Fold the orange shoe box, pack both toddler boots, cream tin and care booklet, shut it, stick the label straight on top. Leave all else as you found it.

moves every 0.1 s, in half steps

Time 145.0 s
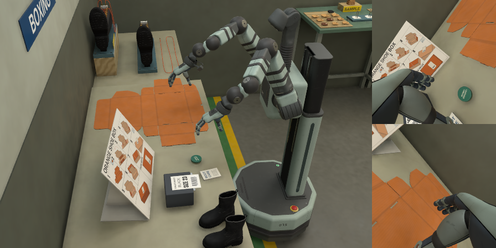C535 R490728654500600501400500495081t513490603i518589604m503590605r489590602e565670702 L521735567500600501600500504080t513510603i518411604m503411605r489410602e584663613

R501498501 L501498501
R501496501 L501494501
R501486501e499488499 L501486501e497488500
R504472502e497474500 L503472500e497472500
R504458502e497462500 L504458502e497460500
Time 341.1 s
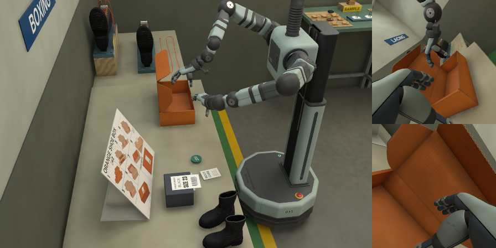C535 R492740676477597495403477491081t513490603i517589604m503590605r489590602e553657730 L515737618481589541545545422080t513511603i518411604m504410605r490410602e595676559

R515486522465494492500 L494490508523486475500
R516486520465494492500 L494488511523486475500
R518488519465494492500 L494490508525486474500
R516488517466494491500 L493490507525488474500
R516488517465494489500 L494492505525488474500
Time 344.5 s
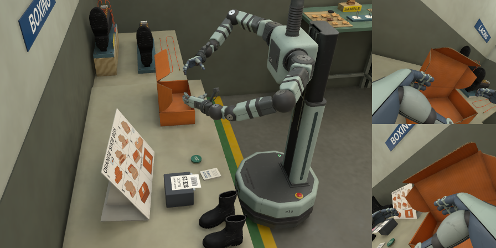C535 R509726690514517403401500485081t513490603i517589604m503590605r489590602e572690787 L508726627505517598600500494080t513511603i518411604m504410605r490410602e594694558

B500502501
B500508501
B499515502
R502498496500500500500 B499522503
L504500493 B499529505
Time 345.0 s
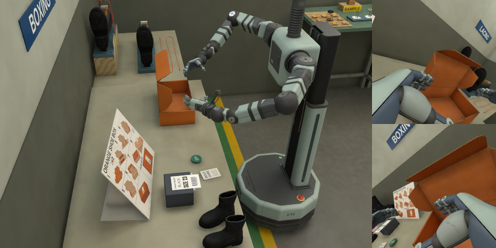C535 R510726683515517403401500485081t513490603i517589604m503590605r489590602e572690781 L509726620505518598600500495080t513511603i518411604m504410605r490410602e595694552

B499535506
B498541507
B498547507
R504498499 B498552508
B497557509
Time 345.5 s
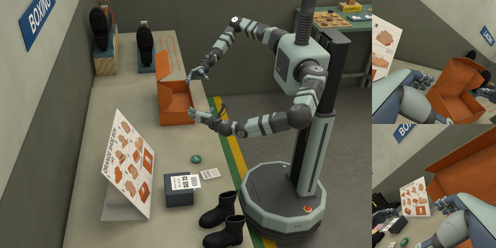C535 R513726660517517403402500482081t513490603i517589604m503590605r489590602e572690757 L513726597503518598600500497080t513511603i518411604m504410605r490410602e602694529

B497561510
B497565510
B497568511
B497571511
B497572511
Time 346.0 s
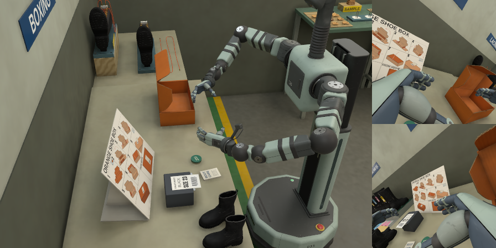C535 R520726616521517404402500478081t513490603i517589604m503590605r489590602e575690721 L523726553498517598600500502080t513511603i518411604m504410605r490410602e613694494

B496574512
B496575512
B497575512
B497574512
B496573512
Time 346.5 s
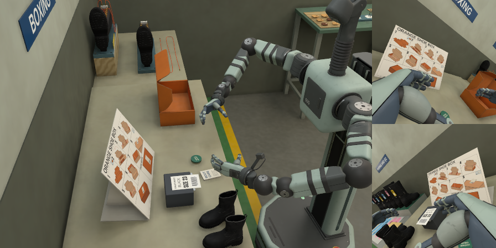C535 R528726572526517405403500474081t513490603i517589604m503590605r489590602e579690679 L534726510494517598600500506080t513511603i518411604m504410605r490410602e627694455

B496571511
B497568510
B497565510
B497561510
B498557509
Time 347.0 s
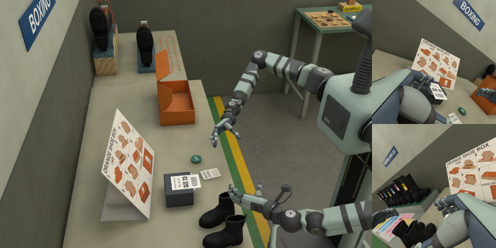C535 R538726534529517406404500470081t513490603i517589604m503590605r489590602e584690642 L546726472490517598600500510080t513511603i518411604m504410605r490410602e641694420

B498552508
B498547508
B498541507
B499536506
B499529504
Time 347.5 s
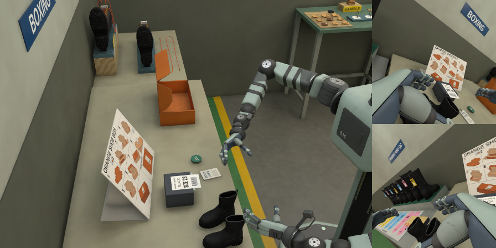C535 R544726511531517407405500468081t513490603i517589604m503590605r489590602e589690617 L554726449488517598599500512080t513511603i518411604m504410605r490410602e651694396

B499523503
B499515502
B500509502
hold
hold
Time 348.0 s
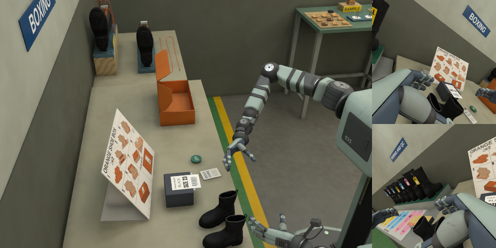C535 R547726503532517407405500467081t513490603i517589604m503590605r489590602e590690609 L557726441487517598599500513080t513511603i518411604m504410605r490410602e654694389

hold
hold
hold
hold
hold
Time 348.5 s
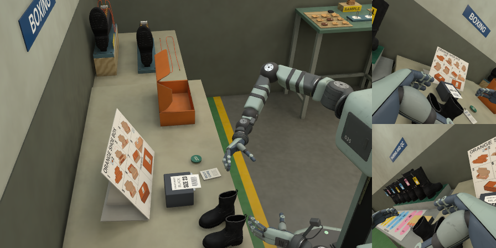C535 R546726503532517407405500467081t513490603i517589604m503590605r489590602e590690610 L557726441487517598599500513080t513511603i518411604m504410605r490410602e654694389

hold
hold
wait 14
R482520492 L482520504500498500500
R464542485 L462542509500494500500
R451556480 L449558510500492500500
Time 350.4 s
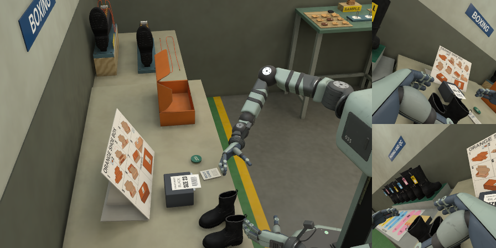C535 R542732501532517407406500467081t513490603i517589604m503590605r489590602e587692606 L551732442485517597599500515080t513511603i518411604m504410605r490410602e650697391

R451556480 L450556508500492500500
R457554480 L456554509500492500500
R462556483 L462556509500492500500
R473562489501502501500 L473562506
R485564495 L484564504
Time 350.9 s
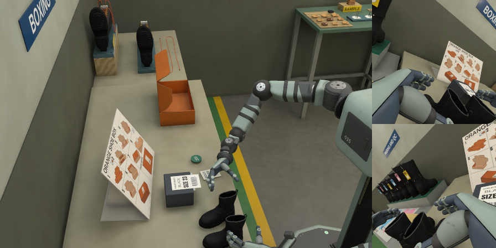C535 R531748497532517407405500467081t513490603i517589604m503590605r489590602e580702593 L541748444480517596598500521080t513511603i518411604m504410605r490410602e638707398

R494542497 L494542503499498501500
R501514499500500500500
L504498502
hold
hold
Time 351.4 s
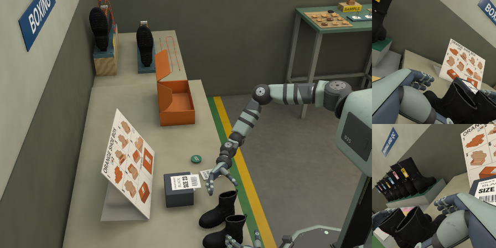C535 R531751497532517407405500468081t513490603i517589604m503590605r489590602e580706590 L540752444479517596598500521080t513511603i518411604m504410605r490410602e637711400

hold
hold
hold
hold
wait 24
R506504475500496500500 L495504527500498500500
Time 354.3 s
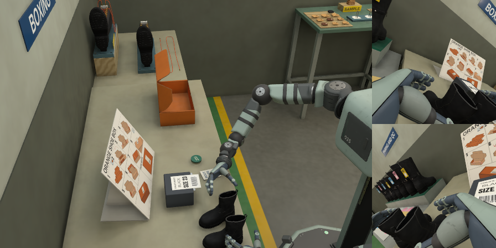C535 R531752496532517407405500468081t513490603i517589604m503590605r489590602e580706590 L540752444479518596598500522080t513511603i518411604m504410605r490410602e637711400

R510510449500492500500 L487508553
R513512441 L484510562500498500500
R513510449500496500500 L487508553
R517506457 L490508548
R515504464 L493506542
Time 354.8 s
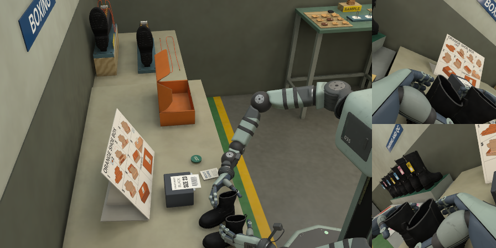C535 R534754483536517408407500463081t513490603i517589604m503590605r489590602e577709581 L536754458478517596597500523080t513511603i518411604m504410605r490410602e631713405

R512502478 L496502525
hold
hold
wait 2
Rt500505501i500496501m500498500r500498500 Lt500494501i500504501m500501500r500501500
Rt500510501i500492501m500495500r500495500 Lt500491501i500509501m500505500r500504500
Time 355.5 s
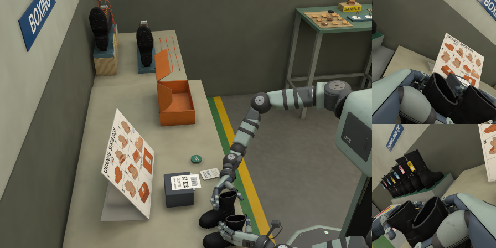C535 R535755481536517408407500463081t513492604i517587605m503589605r489588602e577710579 L536755460477517596597500523080t513508604i518413604m504410605r490411602e630713406

Ri500492501r500495500 Lt500491501i500509501r500505500
Rt500508501i500494501m500495500r500495500 Lt500493501i500507501m500505500
Rt500507500i500495500m500495500r500495500 Lt500494500i500506500m500505500r500504500
Rt500506500i501500500m500495500r500495500 Lt500495500i500506500m500505500r500504500
Rt500501500i500501500m500495500r500495500 Lt500501500m500505500r500504500
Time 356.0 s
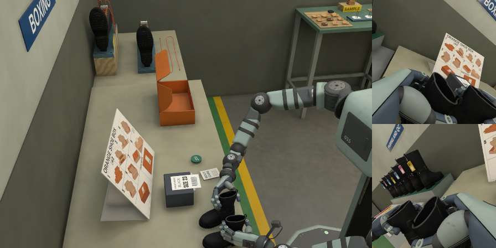C535 R535755481536517408407500463065t513503604i518580605m503581605r489580602e577710579 L536755460477517596597500523064t513498604i518424605m504419605r490418602e630713406

Rm500495500r500494500 Li500499500m500505500r500504500
Rm500495500r500499500 Lm500505500r500504500
Rm500495500 Lm500505500r500499500
Rm500495500 Lm500505500r500499500
Rm500495500 Lm500505500
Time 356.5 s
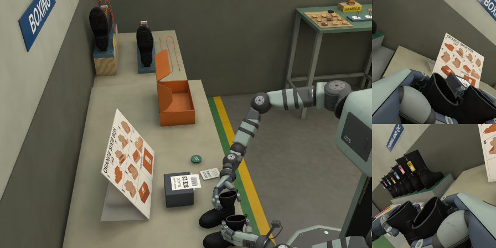C535 R535755481536517408407500463064t513501604i517581605m503574605r489579602e577710579 L536755460477517596597500523064t513502605i518423605m504426605r490419602e630713406

Rm500495500 Lm500505500
Rm500495500 Lt500498500i500502500m500501500
Rm500495500 Lt500486501i500508501m500503500r500501500
Rm500495500 Lt501474499i500514500m500505499r500503500
Rm500495500 Lt501470498i499516500m500508499r500504500
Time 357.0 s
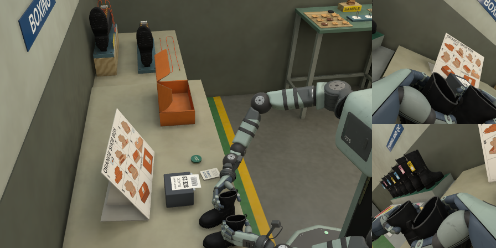C535 R535755481536517408407500463061t513501604i517581605m503567605r489579602e577710579 L536755460477517596597500523055t513495605i518427605m504428605r490419602e630713406

Rt500505500i500499500m500499499r500499500 Lt501474498i499516499m500509498r500505500
Rt500517500i500492501m500497499r500497500 Lt501474496i499519498m500513498r500505500
Rt501528497i500486501m500495498r500496500 L501500501i500518498r500506500
Rt501529496i500484501m500492498r500495500 Lr500506500
Rt502528495i500483500m500488498r500494500 Li500514499r500506500
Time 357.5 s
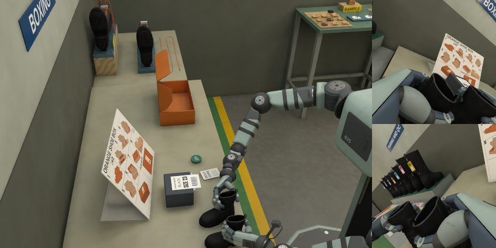C535 R535755481536517408407500463049t513510604i517577606m503566604r489577602e577710579 L536755460477517596597501523046t513491604i518432605m504431605r490422602e630713406

Rt501525496i500483500m500488498r500493500
Rr500493500 Lr500506500
Ri500487500r500493500
hold
hold
Rt501524496i500491500r500494500
R500500500
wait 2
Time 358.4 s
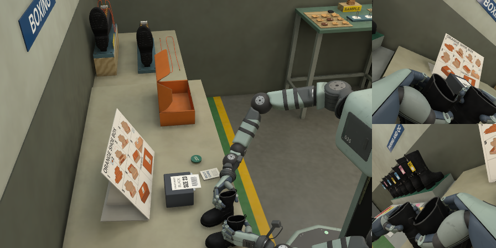C535 R535754481536517408407499463041t513512604i518571606m503562605r489573602e577710579 L536755460477517596597501523045t513490604i518433605m504432605r490423602e630714406

R500482500 L501480501
R500460500 L501458501
R501436501 L500434500t502478497r500506500e509462480
R504422502i500490500m501495499r500495500e499454525 L506422497497500500500e513458476
R506414503501500501500 L522424488489498497500
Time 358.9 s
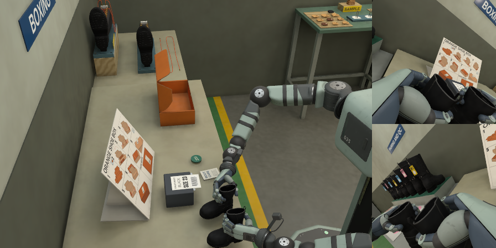C535 R535744481536517408407500463039t513514604i517571606m503560604r489570602e577702583 L536744460477518596597500523042t513489604i517432605m504435605r490427602e632706402

R505414509504500502500 L536438477478498494500i500513499m500505499r500505500
R511428526515502505500 L548460469469498493500
R514446544525502509500 L552478468465500492500
R518470557531502512500 L552490468465500489500
R518490560532502511500 L550490469465498489500
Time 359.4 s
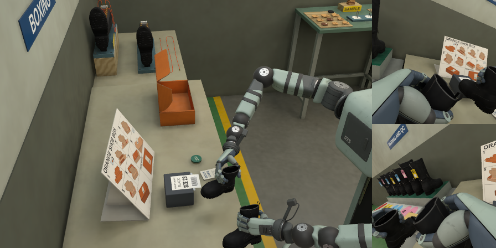C535 R537729489533534412406500465039t513514604i517571606m504560604r489570602e581684594 L547735453478544587597499524042t513489604i517432605m504435605r490427602e644689393

R518502560532504511500 L550492469463498490500
R520504559534504512500 L552492468465500492500
R520504559535502511500 L552494468465500492500
R520504559535502511500 L552492468465498489500
R520506559534502512500 L550492469465498489500
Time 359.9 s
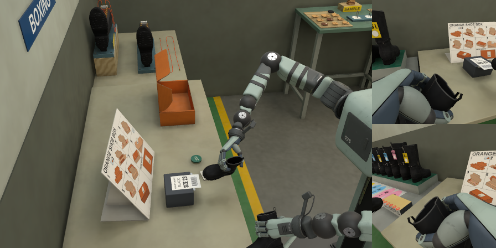C535 R541731505526562426405501468039t513514604i517571606m504560604r489570602e589673604 L560735443482570569596500526042t513489604i517432605m504435605r490427602e655679390

R520506559534502512500 L550494469463498490500
R520506559534504512500e526476522 L550494469463500490500t500479497
R520506556535504511500e525478518 L548494472466500491500e520484498
R520506556535502511500 L530496482479500495500e513492499
R517506553532502511500 L513498493e501498501
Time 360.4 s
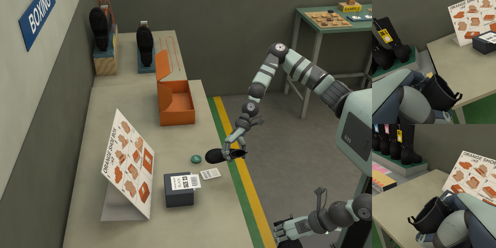C535 R545734521516583447404500472039t513514604i517571606m504560604r489570602e596667610 L571735435487588546596500527042t513489604i517432605m504435605r490427602e662674389

R510502534521502508500 L503498500499500499500
hold
R503498503
hold
R503498500 L501498501499500501500
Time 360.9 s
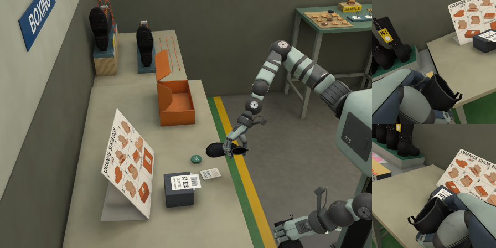C535 R546735526513588455404500473039t513514604i517571606m504560604r489570602e598665611 L571735435487588545596500527042t513489604i517432605m504435605r490427602e662674389

B500497500
L503498500 B501491499
B501485498
B501479497
Rm500496500 B501473496
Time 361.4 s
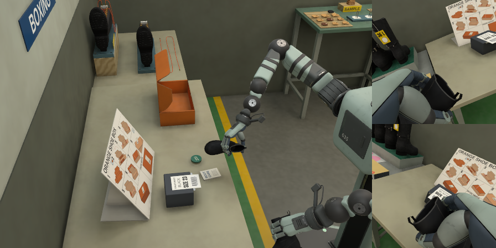C535 R544735531513588455404500473039t513514604i517571606m504560604r489570602e597665616 L569735440487588545596500527042t513489604i517432605m504435605r490427602e660674394

B502466495
Lt499479497i501514498m499505498 B502461494
B502455494
B503451493
B503446493
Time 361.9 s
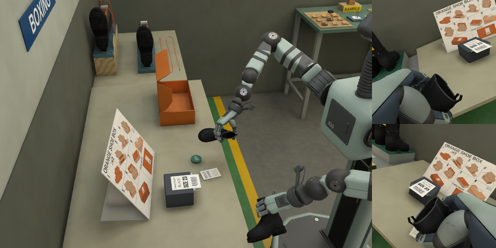C535 R538735554512588455403500475039t513514604i517571606m504561605r489570602e592665638 L561735463488588546597500525042t512489604i518433605m503435605r490427602e650674415

B503442492
B503438492
B503435491
B503432490
B504429490
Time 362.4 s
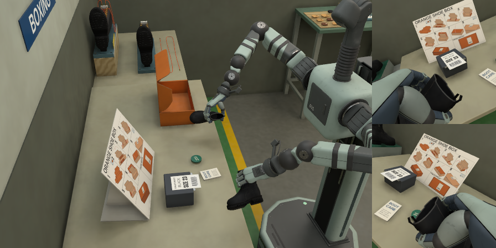C535 R529735589510588454402500478039t513514604i517571606m504561605r489570602e585665671 L549735497490588546598500522042t511489604i518433605m503435605r490427602e637674447

B504427490
Lt502479497i500512499 B504426490
B503425489
B503424489
B503425489
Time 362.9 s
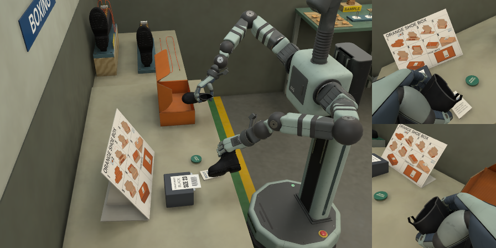C535 R519735632509588454402500482039t513514604i517571606m504561605r489570602e579665712 L536735539491588546598500518042t512489604i517433605m503435605r490427602e622674485

B504426490
B504427490
B504428490
B503431490
B503434491
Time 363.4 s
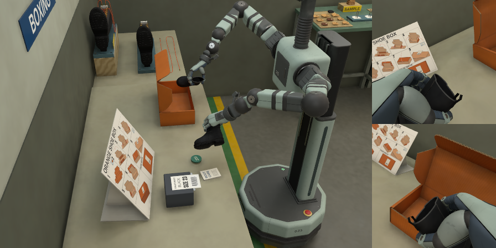C535 R511735674507588454401500485039t513514604i517571606m504561605r489570602e574665751 L525735581493588546599500515042t512489604i517433605m503435605r490427602e609674523

B503437492
B504440492
B503445492
B503450493
B502455494
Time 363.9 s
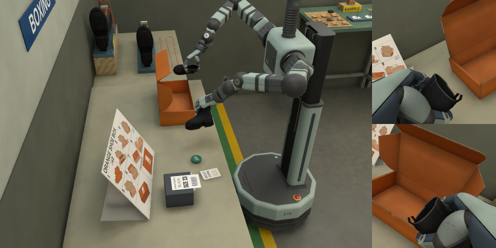C535 R506735708506588453401500488039t513514604i517571606m504561605r489570602e571665783 L517735614494588546599500512042t512489604i517433605m503435605r490427602e599674554

B502459494
B502465495
B502471496
B501477497
B501483498
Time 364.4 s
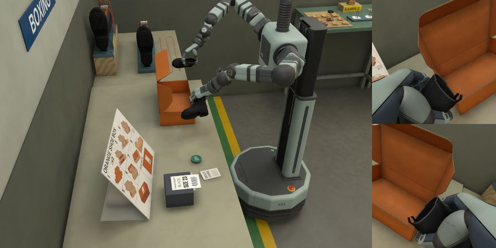C535 R504735726505588453401500490039t513514604i517571606m504561605r489570602e570665801 L513735632495588546599500510042t512489604i517433605m503435605r490427602e594674572

B500490499
hold
hold
Rt500521496i501490500
hold
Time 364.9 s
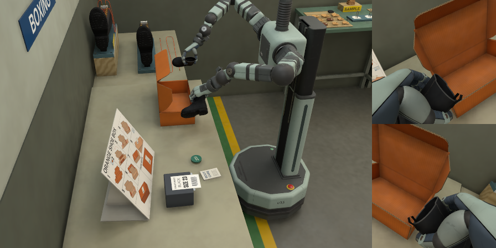C535 R504735729505588453400500490039t513514604i517571606m504561605r489570602e570665804 L513735636495588547600500510042t512489604i517433605m503435605r490427602e594674574

hold
hold
hold
Lt503479497m500505499
hold
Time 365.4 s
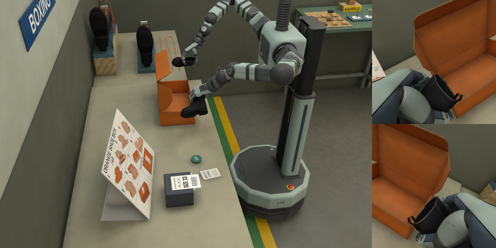C535 R504735730505588453400500490039t513514604i518571606m504561605r489570602e570665804 L513735636495588547600500510042t512489604i517433605m503435605r490427602e594674574

hold
hold
R507506463516500502500
R509514425531500504500
R510520400539500504500
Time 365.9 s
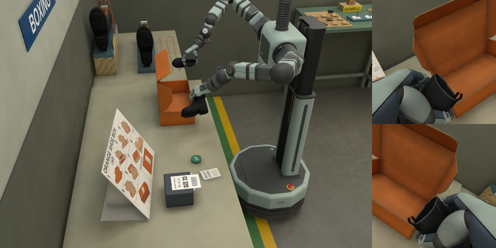C535 R504737723504593462400500490039t513514604i518571606m504561605r489570602e563659794 L513735636495588546600500510042t514489604i517433605m503435605r490428602e594674574

R511520398539500504500 Lt500479497
R513520403538500505500
R511520407537500504500
R503522410537500504500e471496327
R491524415537498504500
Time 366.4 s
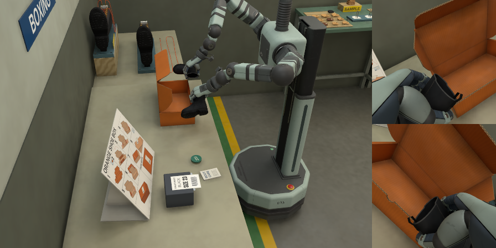C535 R506743699501600496400500491039t513514604i518571606m504561605r489570602e549648751 L513735636495588547600500510042t513489604i517433605m503435605r490428602e594674574

R464526432532498505500
R439528456525500504500
R433542481518500502500
R442556494513500502500
R465562500
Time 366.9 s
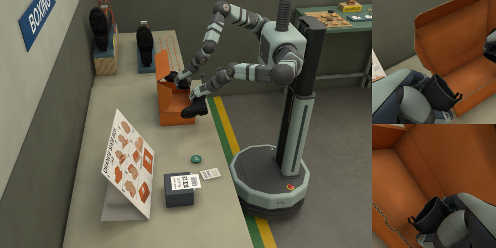C535 R493753688499599517400501490039t513514604i518571606m504561605r489570602e546660726 L512735636495588547600500510042t513489604i517433605m503435605r490428602e593674575

R486562502503500503500
R498558504
R501554501
R500548503
R497540506
